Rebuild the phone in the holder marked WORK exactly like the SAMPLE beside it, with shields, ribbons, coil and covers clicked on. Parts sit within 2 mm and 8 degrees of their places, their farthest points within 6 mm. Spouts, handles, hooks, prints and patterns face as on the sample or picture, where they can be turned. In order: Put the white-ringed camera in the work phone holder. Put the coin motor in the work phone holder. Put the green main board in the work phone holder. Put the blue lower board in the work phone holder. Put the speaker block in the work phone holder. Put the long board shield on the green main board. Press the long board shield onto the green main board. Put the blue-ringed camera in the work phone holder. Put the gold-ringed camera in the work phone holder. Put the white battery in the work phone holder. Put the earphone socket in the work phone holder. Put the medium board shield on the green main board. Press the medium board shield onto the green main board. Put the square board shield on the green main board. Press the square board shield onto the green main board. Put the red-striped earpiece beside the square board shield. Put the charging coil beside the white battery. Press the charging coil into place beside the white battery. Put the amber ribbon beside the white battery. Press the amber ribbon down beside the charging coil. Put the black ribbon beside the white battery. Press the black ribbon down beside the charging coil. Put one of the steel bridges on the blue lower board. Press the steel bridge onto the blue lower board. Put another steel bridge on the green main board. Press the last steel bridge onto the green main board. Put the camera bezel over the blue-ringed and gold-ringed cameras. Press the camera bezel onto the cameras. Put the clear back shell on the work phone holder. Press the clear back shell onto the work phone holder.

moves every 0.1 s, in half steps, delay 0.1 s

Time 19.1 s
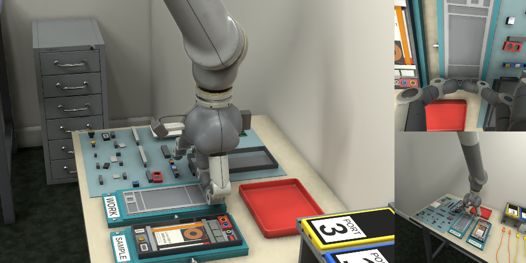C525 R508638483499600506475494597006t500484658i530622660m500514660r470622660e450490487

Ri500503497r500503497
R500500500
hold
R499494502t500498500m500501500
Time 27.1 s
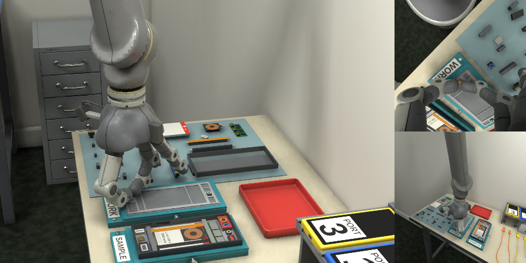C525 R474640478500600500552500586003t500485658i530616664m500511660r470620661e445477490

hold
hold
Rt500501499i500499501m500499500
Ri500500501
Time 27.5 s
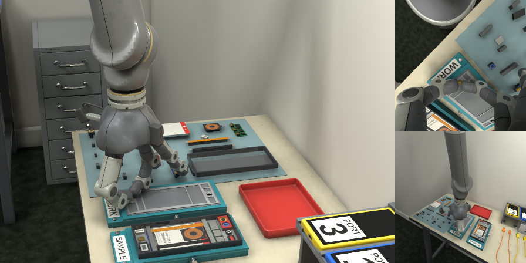C525 R474640478500600500552500586003t500485658i530616664m500511660r470620661e445477490

Rt500499500i500500499m500501500
Rt500497500m500502500
Ri500502498
Rt500499500i500507495m500502500r500502498
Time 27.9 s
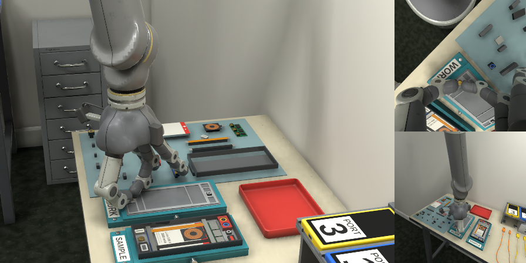C525 R474640478500600500552500586006t500483658i530613667m500513660r470620661e445477490

Ri500509493r500503497
R500494500i500508493
R500488500r500505496
R500490500i500503497
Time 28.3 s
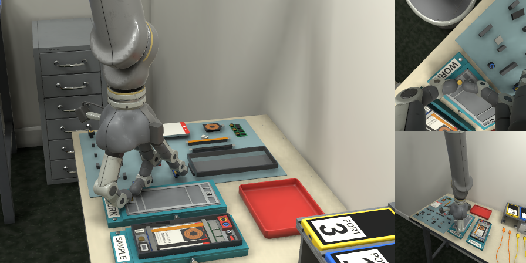C525 R474638478500600500552500586007t500483658i530620661m500514660r470620661e444476490

Ri500505496
Rr500504496
hold
R499498502t500496500i500501499m500504500r500503497
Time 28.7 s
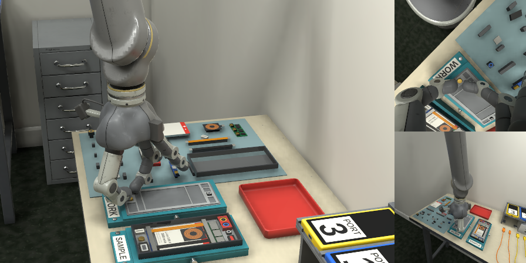C525 R474638478500600500552500586007t500483658i530625657m500514660r470621660e444475490

R502488504500498500500t500488501m500513500r500505496
R508478509500496500500t500480501m500520500
R518476528500490500500t500482502m500518502r500503497
R530480549500484500500
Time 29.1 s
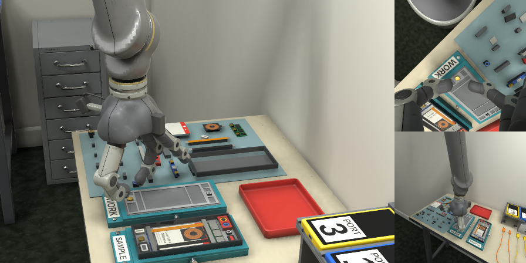C525 R477634483500600500547500588044t500466659i530625657m500533661r470625656e443472493

R544488569500480500500e510500556
R552494581502476501500e512508563
R556498586502474501500t500499500
R556500589500474500500
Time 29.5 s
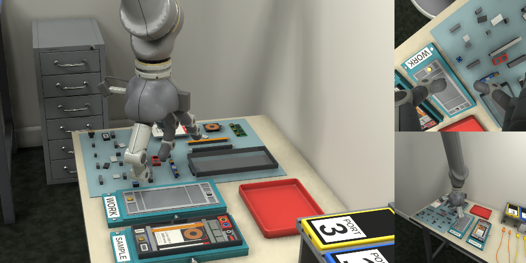C525 R487632498500600501532499595051t500462660i530625657m500536662r470625656e446474506

R557500590501474498500
R559500591501474498500
R559500589501474498500
R559500589501474498500
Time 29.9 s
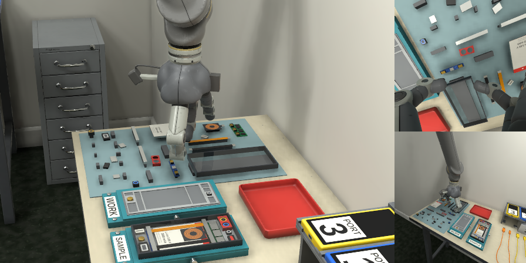C525 R500632518500600501512499599050t500462660i530625657m500536662r470625656e448479518

R557500590501474498500
R557500590501474498500
R556500589502474501500
R556502586502476501500
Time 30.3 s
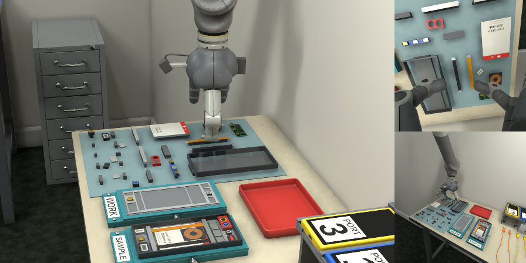C525 R512632538499600502492498600050t500462660i530625657m500536662r470625656e450487527

R552504578501476498500e508548541
R544510566501478498500
R533518551501484498500
R522526536501492498500
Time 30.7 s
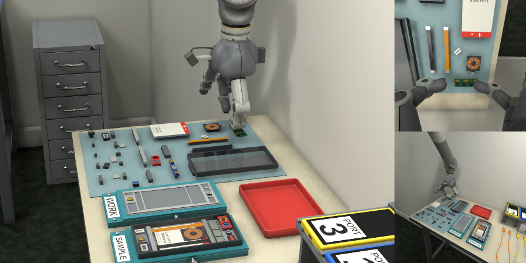C525 R522636554499600502476498597050t500462660i530625657m500536662r470625656e452499534

R513526519
R505522507
R500512500
hold
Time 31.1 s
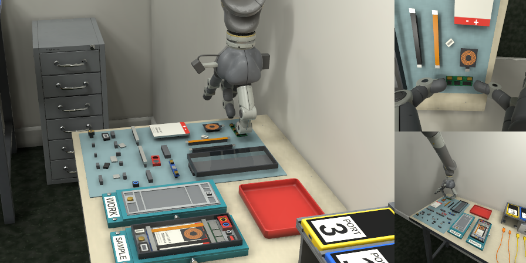C525 R523639556499600502475498597050t500462660i530625657m500536662r470625656e453504535

hold
hold
R501506498
R501512498
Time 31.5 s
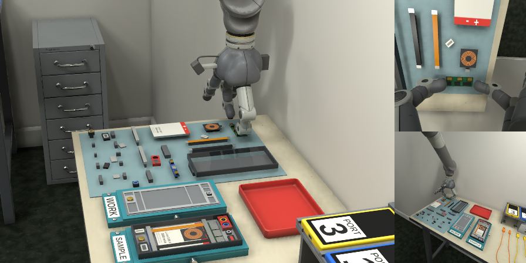C525 R523640555499600502475498597050t500462660i530625657m500536662r470625656e453505535

R500514500
R500512500
hold
hold
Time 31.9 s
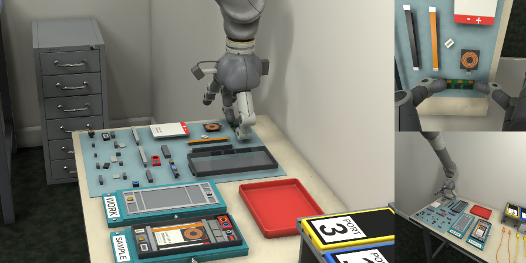C525 R523642555499600502475498597050t500462660i530625657m500536662r470625656e453507535

hold
hold
Rt500505498m500495498
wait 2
Rt500499501m500500499r500499501
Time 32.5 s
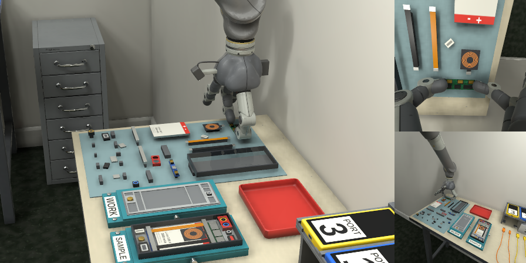C525 R523642555499600502475498597046t500464659i530625657m500534661r470625656e453507535

Rt500501500i500497503m500496499r500495504
Ri500493506r500493506
R500494500t500503499i500493506m500496499r500493506
R500480500i500492506r500492506
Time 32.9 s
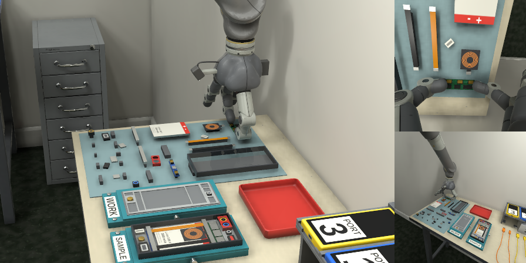C525 R523641555499600502475498597047t500463659i530618663m500533661r470618662e453506535

R498466493i500492506r500492506
R492456478i500492506r500492506
R485460453i500492505r500492505
R475474424i500495503r500492505
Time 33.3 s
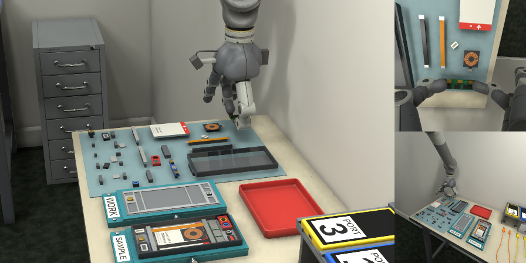C525 R522634550500600502475498597047t500463659i530610669m500533661r470610669e452497532

R469488406
R469496398i500496502r500494503
R469500398
R466500398i500495502r500496502
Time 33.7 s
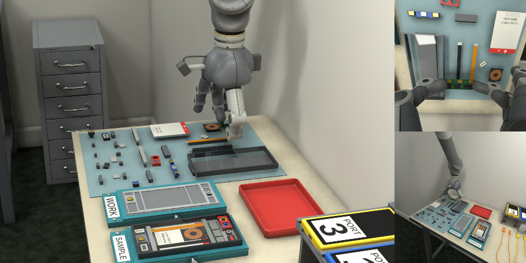C525 R515632528499600503475497597047t500463659i530604672m500533661r470602673e452488519

R466500398502500501500i500495502
R467500396
R469500398
R469500400
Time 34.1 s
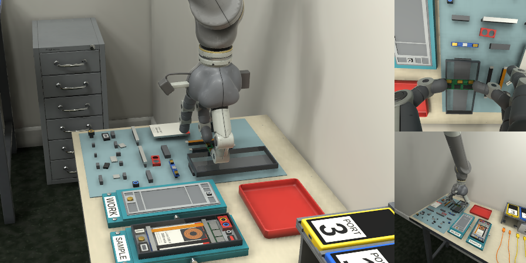C525 R508632506499600503475497597047t500463659i530600673m500533661r470600674e450483503

R471502407
R473504417e490494453
R477510431e494500461
R483518446e497510466
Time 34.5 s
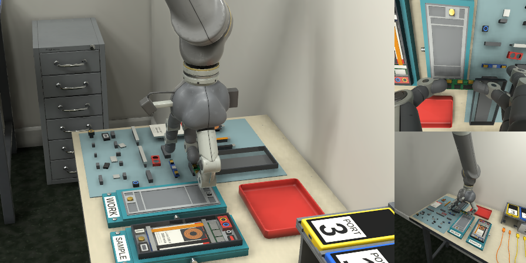C525 R501634486499600503475496597047t500463659i530600673m500533661r470600674e448482492

R490522465e501516477
R496522483e505516491
R498516496e506512500
Re502504501
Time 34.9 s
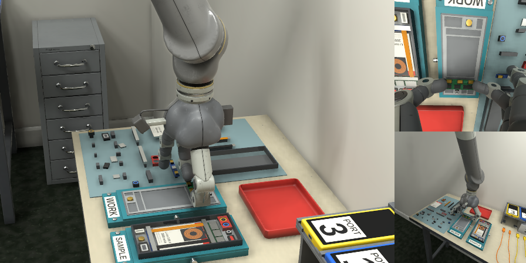C525 R501637482499600504475496597047t500464659i530600673m500533661r470601673e448485488

hold
hold
hold
R497506503497502500500t500502499i500501500m500498499r500499500
R499510504i500504499r500502499
